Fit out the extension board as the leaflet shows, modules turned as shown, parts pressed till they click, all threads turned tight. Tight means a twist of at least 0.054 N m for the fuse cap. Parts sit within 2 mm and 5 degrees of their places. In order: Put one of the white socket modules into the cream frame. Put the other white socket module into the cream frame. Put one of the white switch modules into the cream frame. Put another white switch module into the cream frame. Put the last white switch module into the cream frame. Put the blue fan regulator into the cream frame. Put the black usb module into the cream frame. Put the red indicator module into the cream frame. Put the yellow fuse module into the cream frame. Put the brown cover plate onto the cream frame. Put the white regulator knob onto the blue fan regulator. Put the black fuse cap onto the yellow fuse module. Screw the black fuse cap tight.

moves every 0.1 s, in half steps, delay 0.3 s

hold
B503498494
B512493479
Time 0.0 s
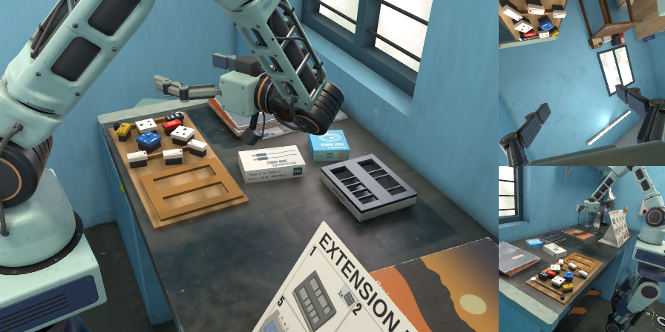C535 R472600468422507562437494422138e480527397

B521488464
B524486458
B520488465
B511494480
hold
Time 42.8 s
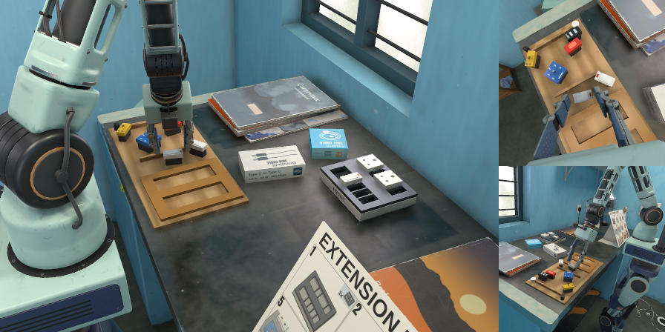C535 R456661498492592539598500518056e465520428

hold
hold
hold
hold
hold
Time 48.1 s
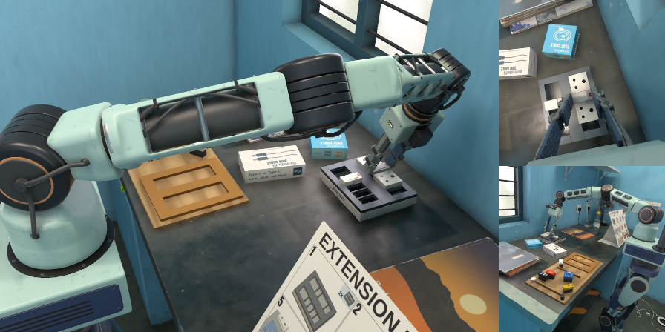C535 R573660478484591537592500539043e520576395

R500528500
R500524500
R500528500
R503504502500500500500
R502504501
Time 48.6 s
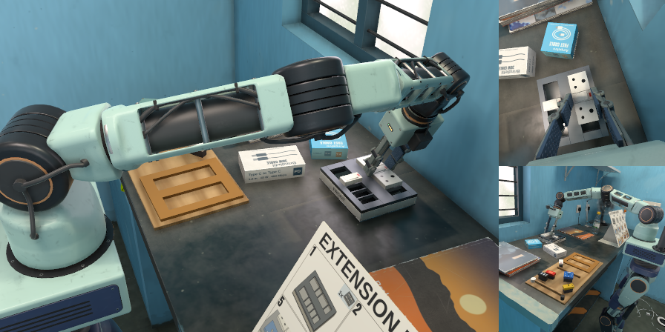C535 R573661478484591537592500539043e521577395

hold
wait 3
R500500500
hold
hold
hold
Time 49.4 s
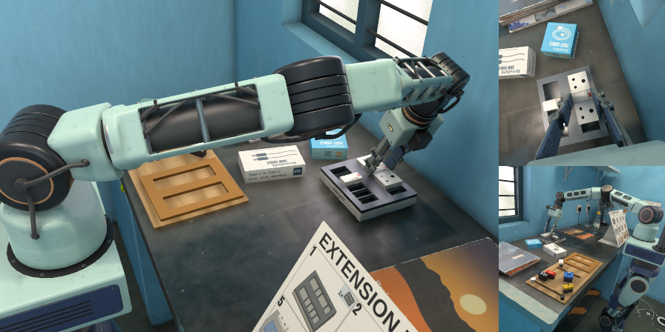C535 R573661478484591537592500539043e520577395

hold
R502502501500500500510
hold
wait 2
R498494499
R498488499
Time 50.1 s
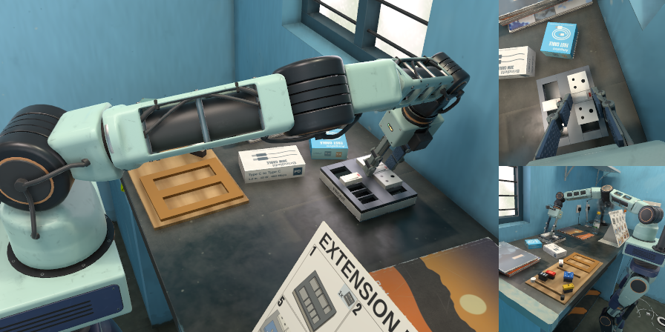C535 R573661478484591537592500539051e520577395

R500474500
R500460500
R493454503
R479456506500496500500
R460468509500492500497
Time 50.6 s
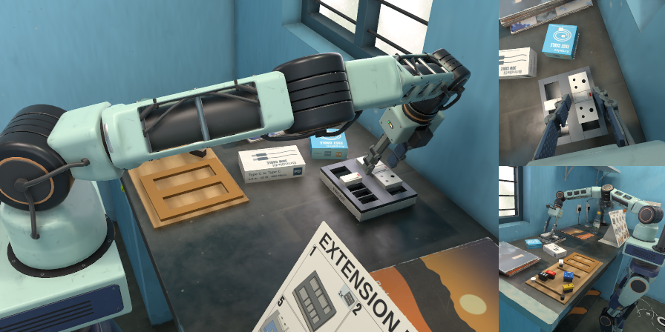C535 R573657478484591537592500539053e520574395

R433486518500488500500
R406496526499482502495
R380500536499476502500
R364498539502474501497e487466494
R355498541502474501500e488470499
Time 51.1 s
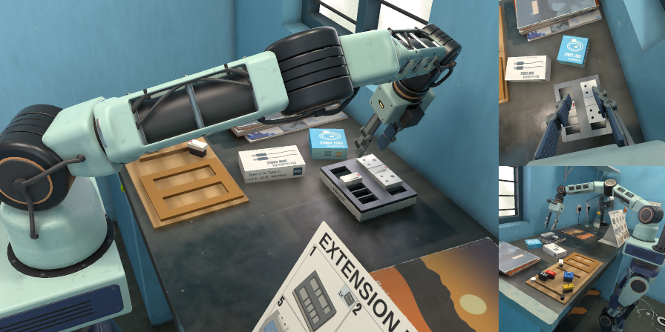C535 R564649480483592536590499544050e518566392

R354498540501474503497
R351500543501472503500
R351500543502472501497
R350500542501472503500
R353498541501472503497
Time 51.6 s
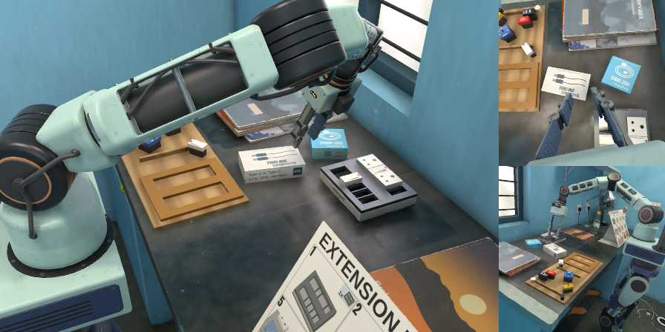C535 R528649491475591532578500563042e514556392

R360500541499474502500e485494555
R379500535500478500500
R399504529501480503500
R431510521501486503500
R458522513502492501500
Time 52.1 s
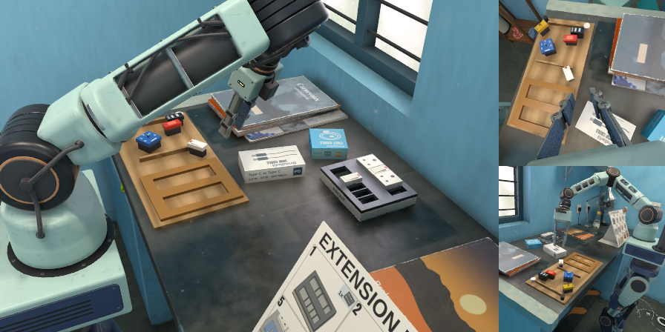C535 R488649502467591524559500581036e509551405

R479526506
R493522500
R500512500
R500506500
hold
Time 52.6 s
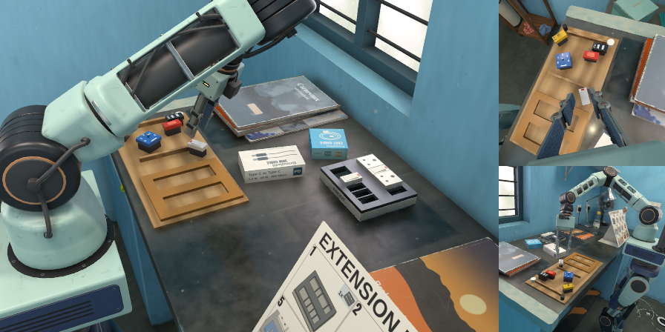C535 R471653507464591521550500587036e507552415

hold
hold
R502502501
R503506502
R503514502
R502522501
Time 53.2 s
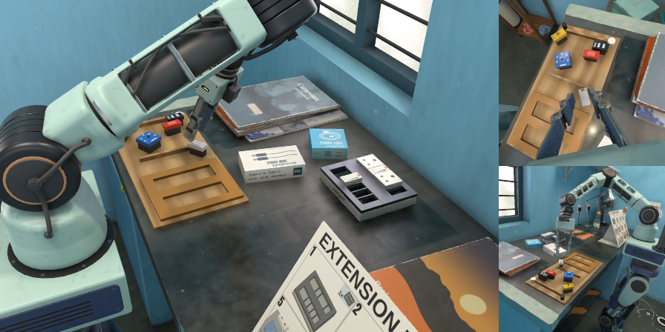C535 R471655507464591521550500587035e508553415

R500528500
R500526500
R500520500
R500512500500500500474
R500506500
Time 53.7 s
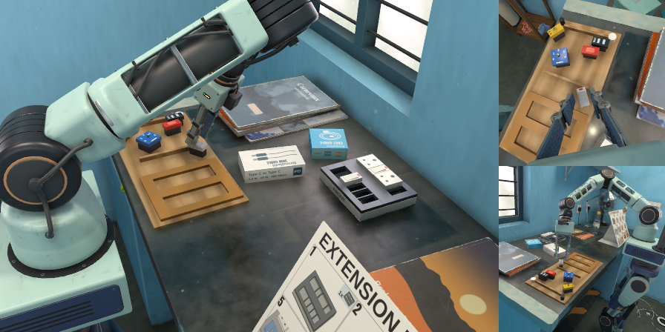C535 R471661508464591521550500587036e509556417

hold
hold
hold
hold
hold
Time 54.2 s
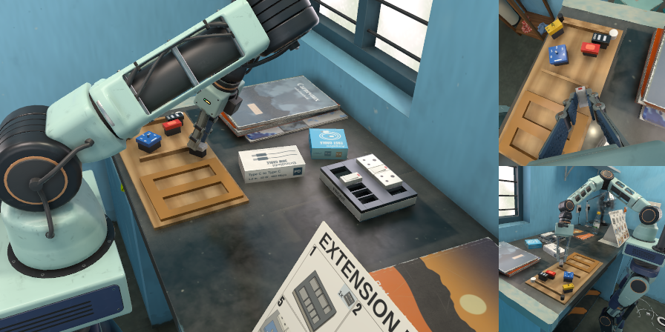C535 R471663508464591521550500587021e509557417

hold
R500490500
R500478500
R500460500
R503444499
R509438497499504502500
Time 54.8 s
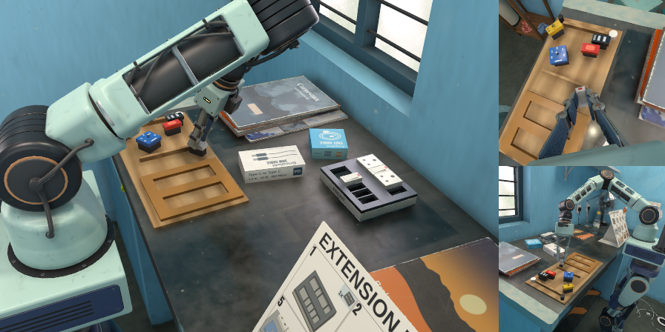C535 R471661508464591521550500587021e509556417

R517444492499510502500
R541464482500524500500e498472456
R565482471500538500500
R593494458501554503500
R615498449499568502500
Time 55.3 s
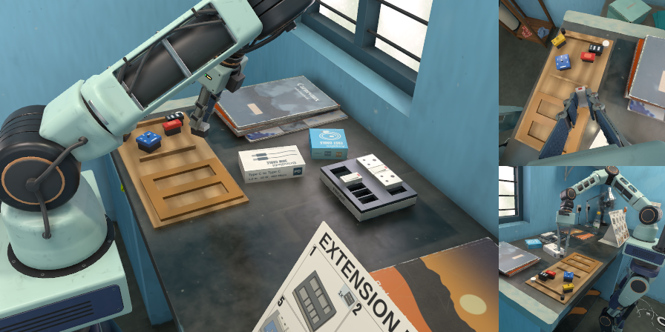C535 R474647507465591523555500584021e506549412

R629500444498576499500
R635500441498580499500
R638500440498582499500
R640500442498584499500
R639500443498584499500
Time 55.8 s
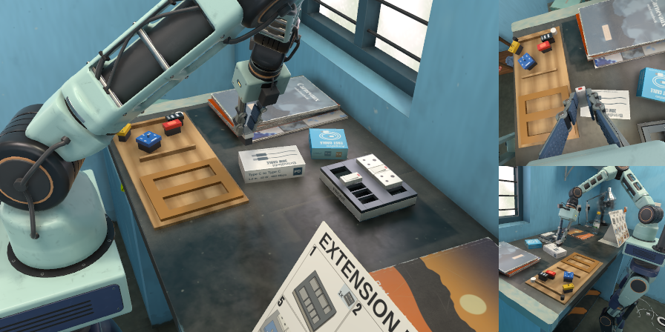C535 R503646494483591538592500539021e503538394

R637500445499582497500
R639500446499582497500
R636500447498582499500
R631498450498580499500
R624500455497574498500
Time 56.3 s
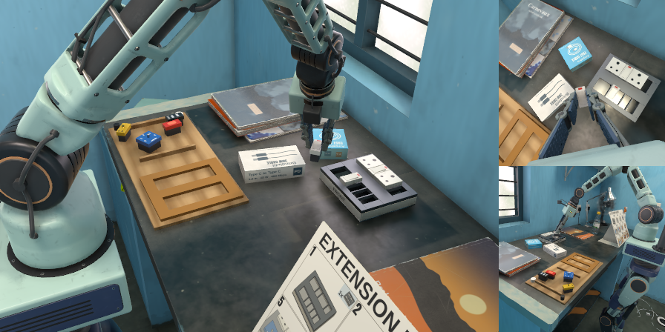C535 R540646478515591539593501463021e494528392

R601504464498560496500
R580510474499548497500
R549522484498530499500e513524535
R524530492498516499500e513522523
R508530498
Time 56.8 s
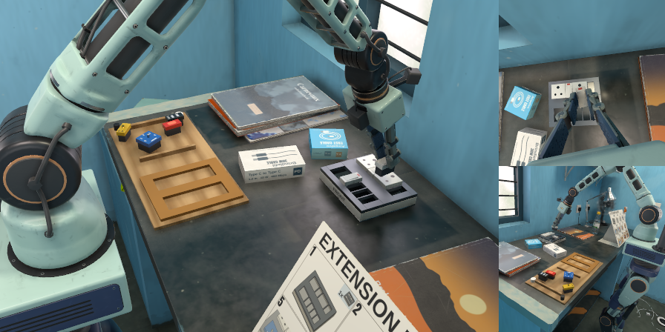C535 R572647465535591522550501414021e492529406

R502520501
R499512502
hold
hold
hold
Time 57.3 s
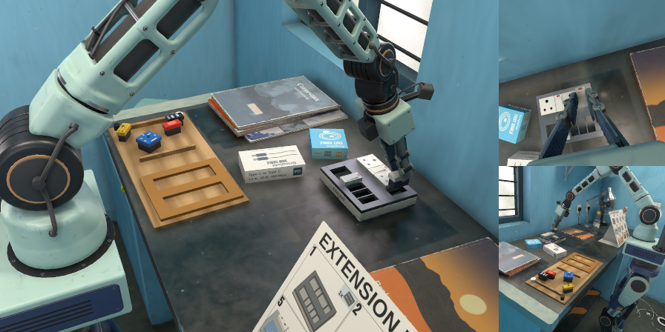C535 R577653463538591517540500409021e495534412

hold
R502502501
R502506501
R500510500
R500512500
R498512499
R500512500
R500512500
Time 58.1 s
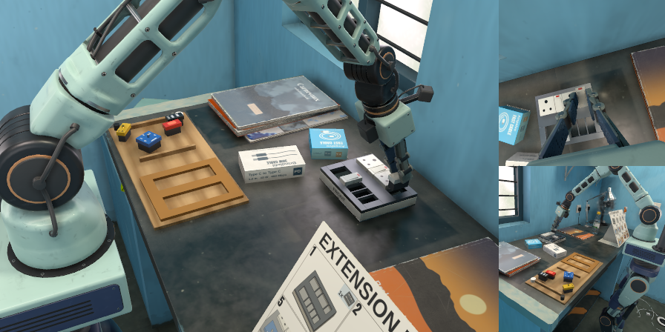C535 R578654464538591517541500409021e496535413

R500512500
R500510500
R500510500
R500514500
R500514500
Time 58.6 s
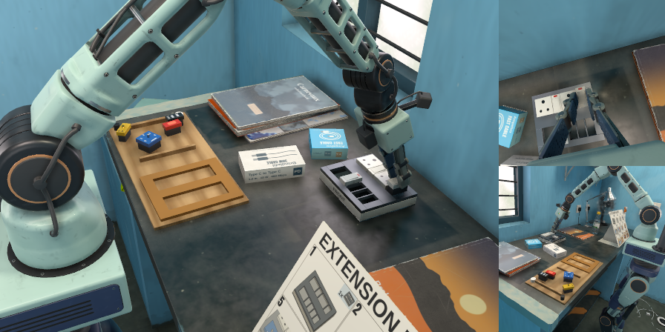C535 R578658463538591517541500409021e497537414

hold
hold
R500500500
hold
hold
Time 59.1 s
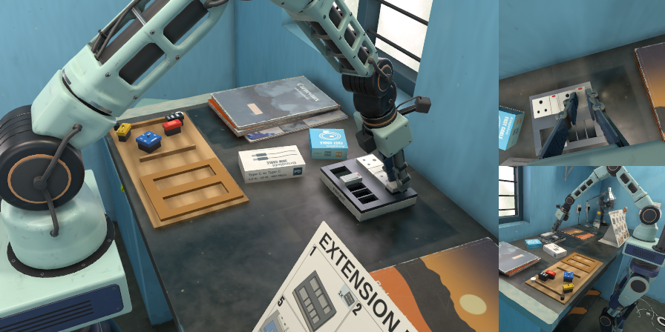C535 R578660463538591517541500409021e497537414

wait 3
R500500500500500500510
R500500500500500500508
hold
hold
R500500500
R500494500
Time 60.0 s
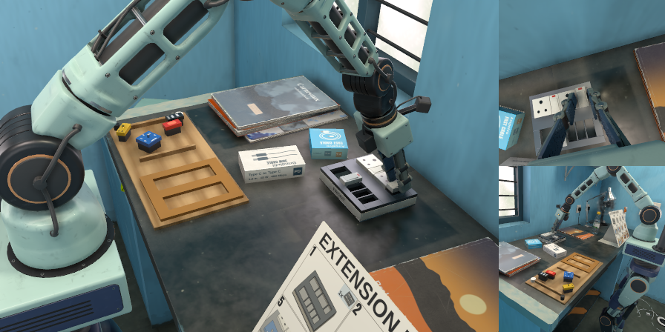C535 R578659463538591517541501409029e497537414

R500488500
R500484500
R500488500500500500485
R503494502
R507498504
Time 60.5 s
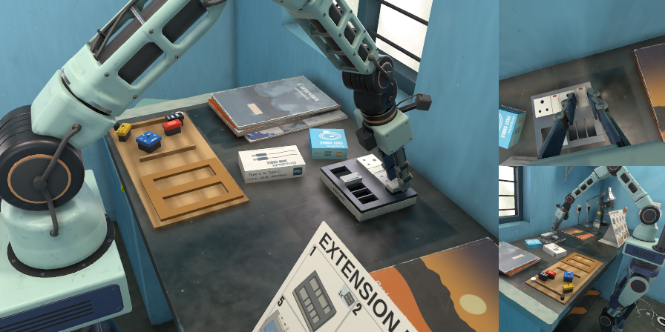C535 R577658463538591517541500409029e497537414

R507500504
R505500503
hold
hold
hold
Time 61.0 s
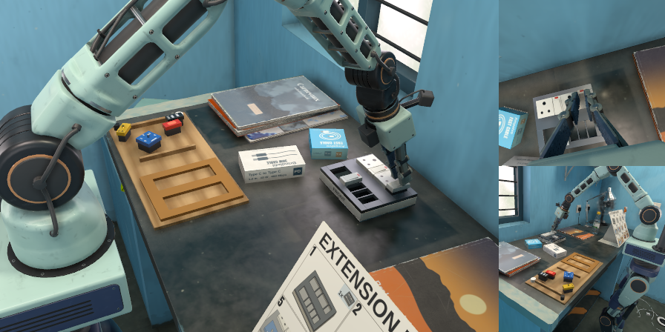C535 R579657464537591517541500409014e497537414

hold
R500502500
R500506500
R500510500
R500512500
R500512500
R500514500
R500518500
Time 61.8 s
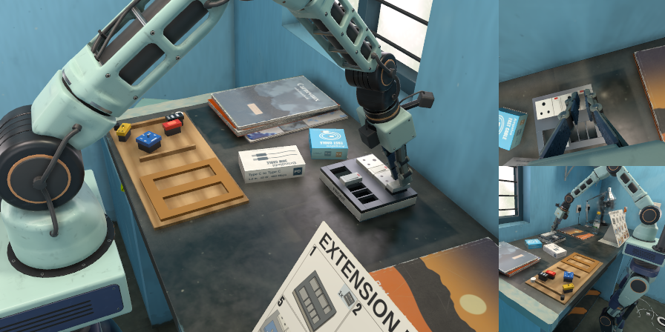C535 R579658464538591517541500409014e498538414

R500522500
R500526500
R500530500
R500528500
R502502501
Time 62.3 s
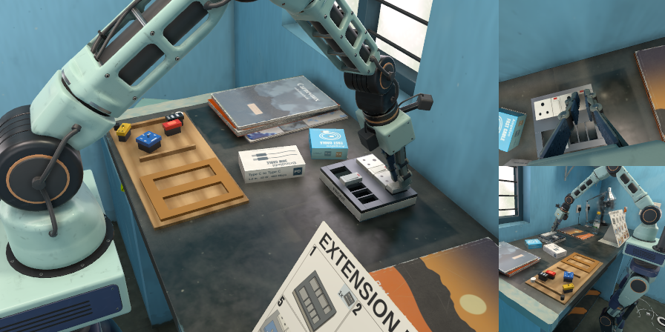C535 R579659464538591517541500409014e498538415

hold
hold
R500504500
hold
hold
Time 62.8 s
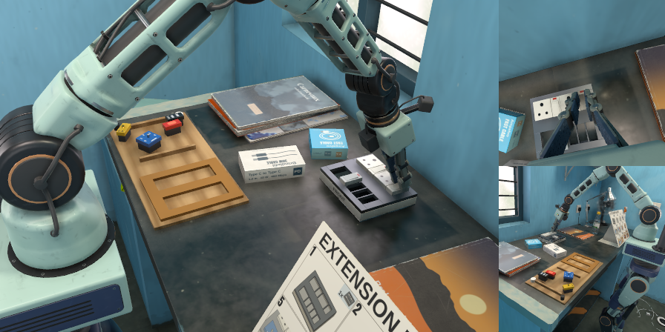C535 R579660464537591517541501409014e498539415

R498494499
R498482499
R500464500
R497454501
R488458504
R474470509500498500504
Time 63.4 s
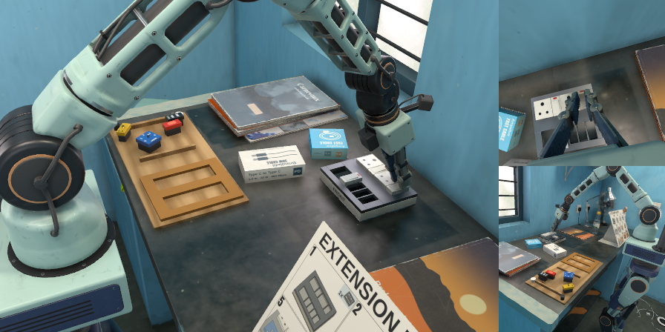C535 R579657464538591517541500409014e497536414

R449486519500494500500
R422496527500490500508
R395500536500488500500
R377498543500488500504
R367500548499486502500
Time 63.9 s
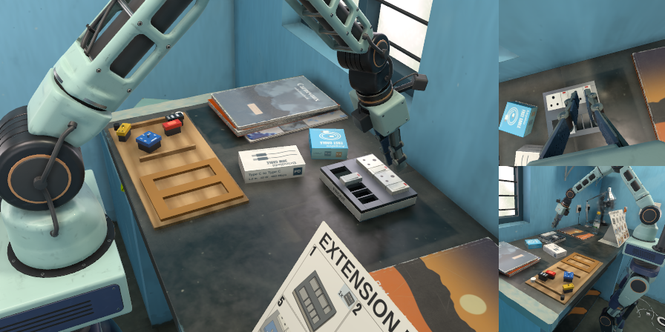C535 R573649466537591518542501409018e492531413

R363500548497484501505
R361500547499486502500
R360500548499486502504
R363502548499484502500
R361502550500484500505
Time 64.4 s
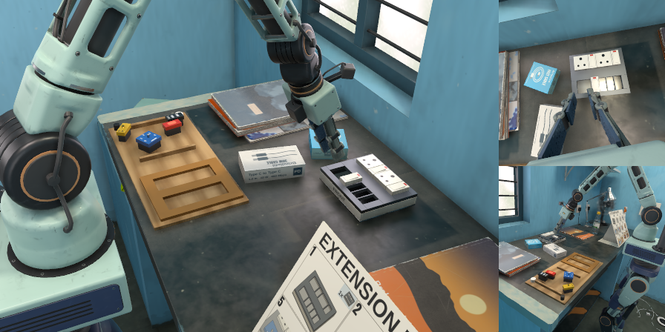C535 R536649479535591523555500416031e469519422

R361500547500486500500
R356500551499484502505
R360500548499484502500
R360502548499484502504e433498511
R360502548500486500500e438500510
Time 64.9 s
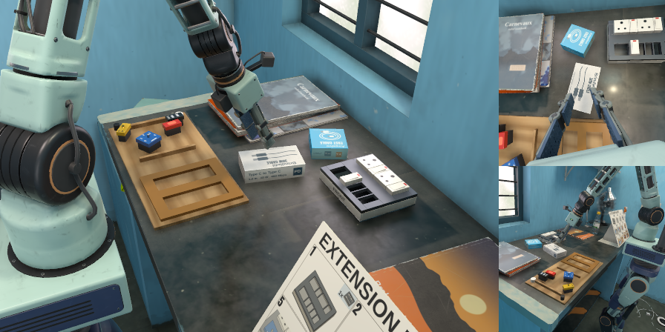C535 R502649491532591527565500424040e450515429

R361500550500486500504e440504511
R365500547499484502500
R376502542501486503500
R400504535502488501500
R423508526500490500500
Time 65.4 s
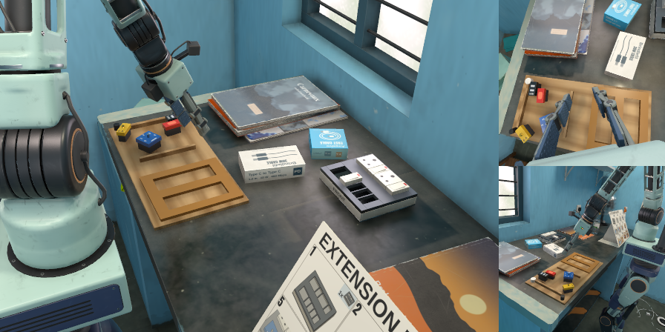C535 R465649504528591531574499433053e431515432

R450518517
R474526509501498503503
R491524503
R499518502
R500510500
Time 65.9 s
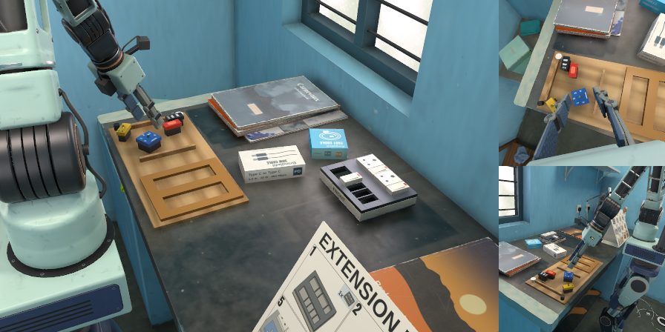C535 R440651513525591533580499440053e420518436

hold
hold
hold
R501502503
R499508504
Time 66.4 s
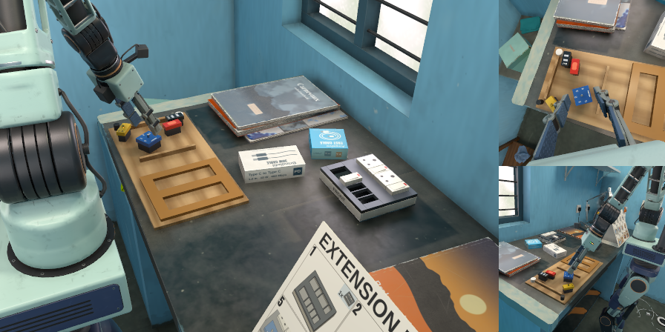C535 R439655513524591534581501441056e418520438

R498516506
R498522506
R501526503
R502528501
R500520500
R499512502500500500476
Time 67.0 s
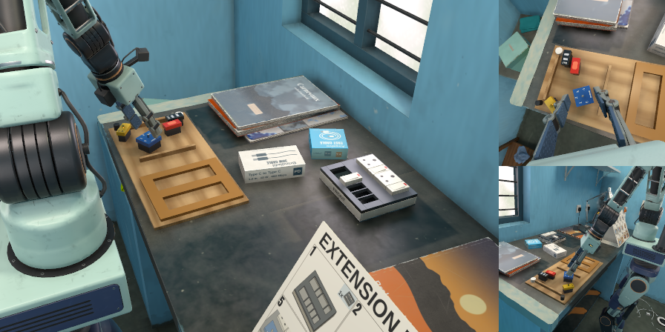C535 R439659515524591533581500441056e416523442

R500506500
hold
hold
hold
hold
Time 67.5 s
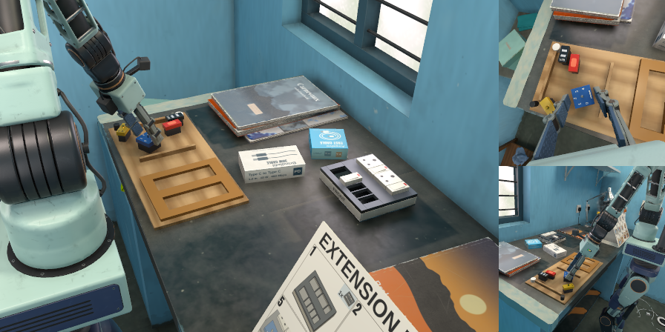C535 R439663515524591533581500441056e414525444

hold
hold
hold
hold
R500490500
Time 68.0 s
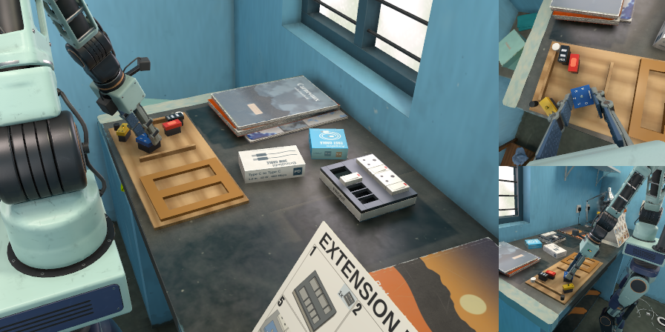C535 R439663515524591533581500441043e414525444

R500478500
R501458498
R503444499
R507438497500504500500
R518442495500510500500
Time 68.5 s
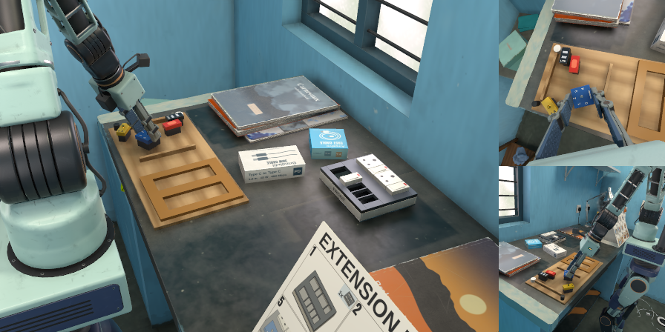C535 R439658515524591534581500441043e417522441

R541460489500522500500
R565478481500536500500
R595492472500552500500
R619498466498564499500
R634502462498572499500
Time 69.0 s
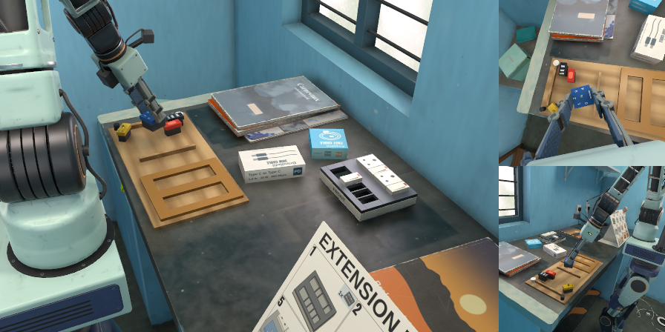C535 R445646512528591531573501431043e422517433

R643502458500578500500
R646500458501580498500
R649500457499578497500
R647500459498578499500
R649500457500578500500
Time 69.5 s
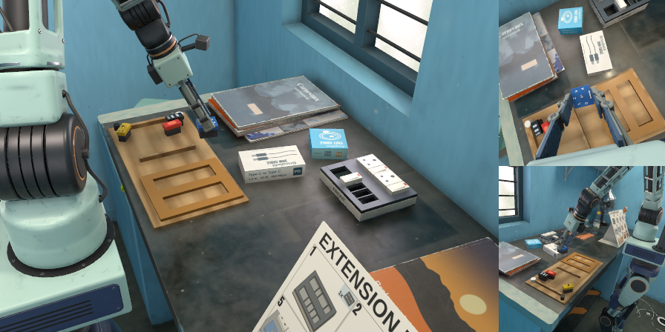C535 R483645501541591504509500400043e430520440

R649500457501578498500
R651500457501578498500
R645500459501574498500
R634502462501568498500
R610506468501556498500
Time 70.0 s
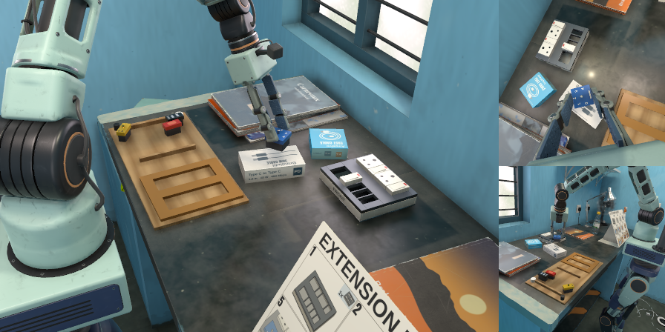C535 R519645491534591477445499417043e444531451

R583512476501542498500
R553520485499526497500
R529528493499514497500
R511528498
R503520499
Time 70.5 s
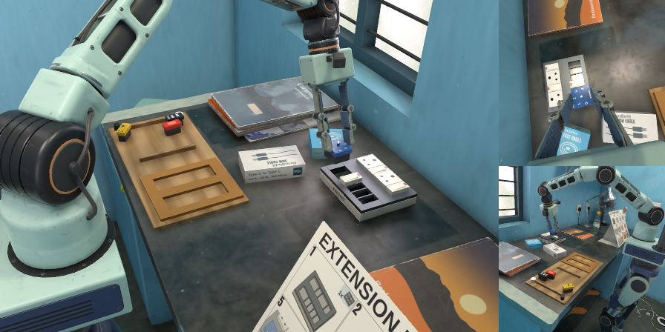C535 R549647481517591463410499457043e470551458

R500510500
hold
hold
hold
R501500503
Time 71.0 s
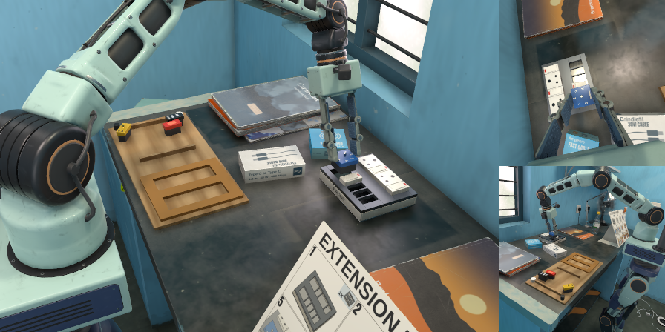C535 R552653481516591462408500460043e474557459

R499504504
R501508503
R500510500
R500510500
R500512500
R500512500
R500512500
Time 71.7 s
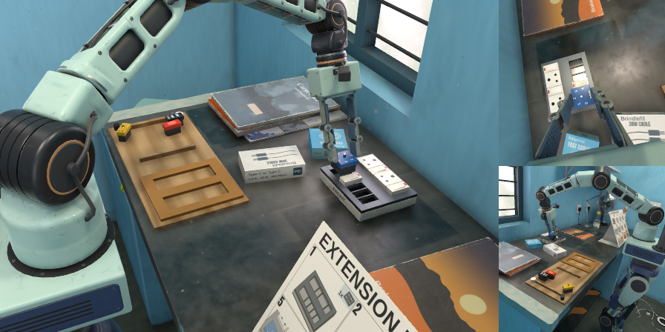C535 R552654481516591462408500460043e474558460

R500510500
R500510500
R499512502
R499512502
R500510500
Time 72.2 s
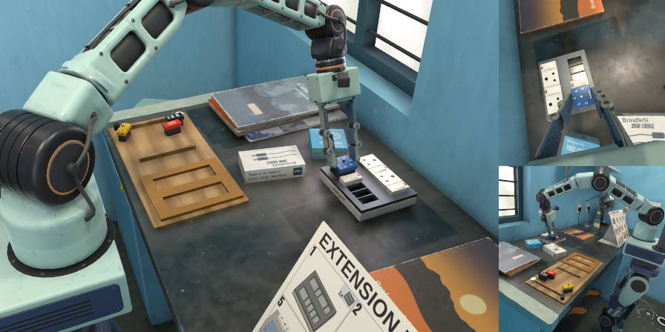C535 R552657481516591462408500460043e475560460

R500510500
R500512500
R500512500
R500512500
R500514500
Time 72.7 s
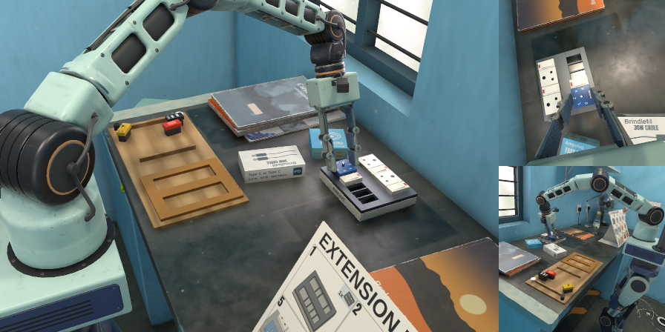C535 R552660482516591462408500460043e475562461

R500518500
R500524500
R500528500
R502502501
hold
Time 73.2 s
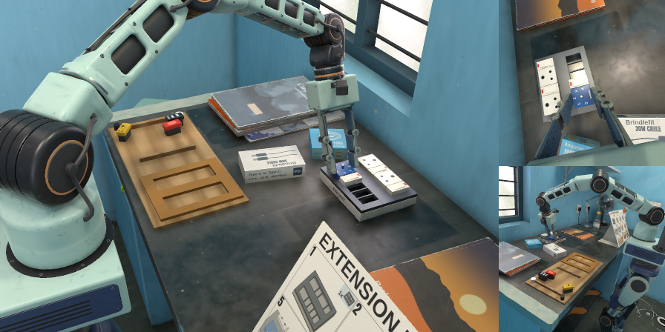C535 R552661481517591462408500460043e475563461

hold
hold
hold
hold
R500502500500500500510
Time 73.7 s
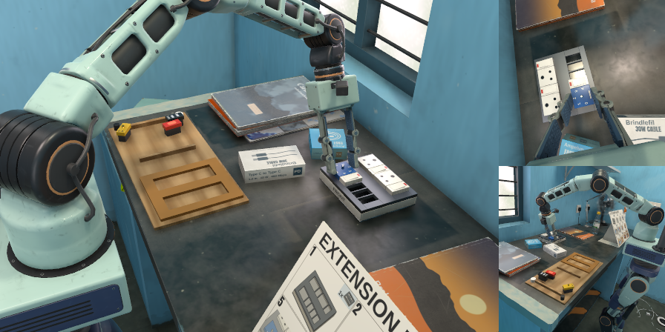C535 R552661481517591462408500460043e475562461

hold
hold
hold
R500496500
R500488500
R500476500502500501500
